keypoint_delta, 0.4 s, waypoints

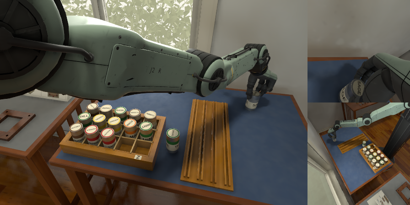R 447 536 739, 0 100 0, 88 0 47, 43, tips 19 24 149, 31 85 150, 8 87 150, -14 48 78. Base. Camera 622, -2 61 79, 100 3 0

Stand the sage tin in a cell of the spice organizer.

R480483498513499507486499493t501511498i499493499m500496499r500500495
